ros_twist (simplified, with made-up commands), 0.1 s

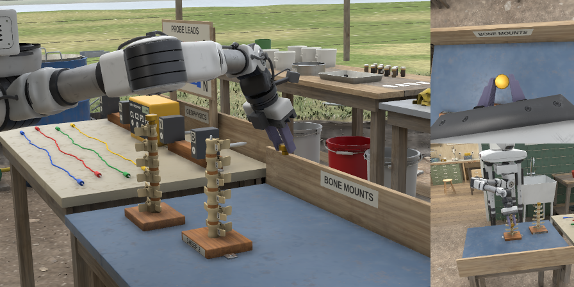R 811 -115 211, 47 6 -88, 12 -99 0, 28. Base. Camera -126 -1349 546, 51 83 -21, 85 -53 -3

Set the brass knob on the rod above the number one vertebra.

twist: {linear: {x: -0.170, y: 0.031, z: 0.166}, angular: {x: 0.03, y: 0.01, z: 0.37}}
gripper: {position: 0.000}
cmd_vel: {linear: {x: 0.000, y: 0.000}, angular: {z: 0.00}}
